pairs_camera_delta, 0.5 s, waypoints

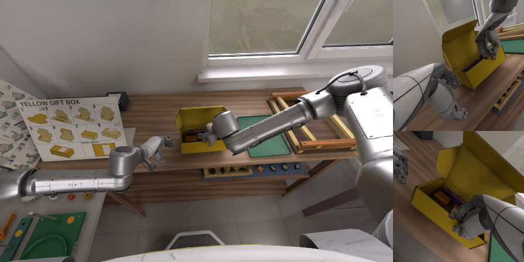R 66 59 736, 2 74 67, -18 -66 73, 0, tips 18 46 133, 27 59 134, 6 59 134, -11 58 131. L -129 100 704, 30 49 82, -26 87 -43, 59, tips 12 -13 134, 25 -88 135, 6 -88 135, -11 -89 132. Base. Camera 703, 0 -63 -78

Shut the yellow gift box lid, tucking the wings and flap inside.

R: position x=+1 y=+31 z=+11 rotation rx=+10.8 ry=-1.1 rz=+0.5 thumb thumb_x=+2 thumb_y=+29 thumb_z=-16 index index_x=-5 index_y=-16 index_z=-8 middle middle_x=-1 middle_y=-7 middle_z=-3 ring ring_x=+0 ring_y=-5 ring_z=-2 | L: position x=+0 y=+0 z=+0 rotation rx=-0.3 ry=+0.0 rz=+0.3 grip=-1 thumb thumb_x=+0 thumb_y=+0 thumb_z=+0 index index_x=+0 index_y=+0 index_z=+0 middle middle_x=+0 middle_y=-1 middle_z=+0 ring ring_x=+0 ring_y=+0 ring_z=+0 | base forward=+0 left=+0 turn_left=+0.0
